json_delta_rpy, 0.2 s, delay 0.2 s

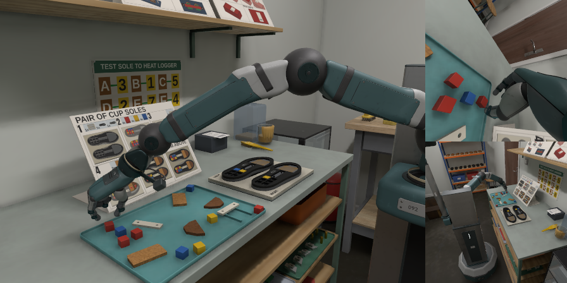R 525 -613 50, -17 -37 -92, 91 -41 0, 18, tips 15 24 124, 16 70 126, 7 43 74. Base. Camera 889 52 422, -73 -64 -25, -66 75 0

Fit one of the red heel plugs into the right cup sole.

{"arm": {"position": {"x": -2.2, "y": -0.7, "z": -12.8}, "rotation": {"roll": -0.3, "pitch": 0.4, "yaw": 0.0}}}
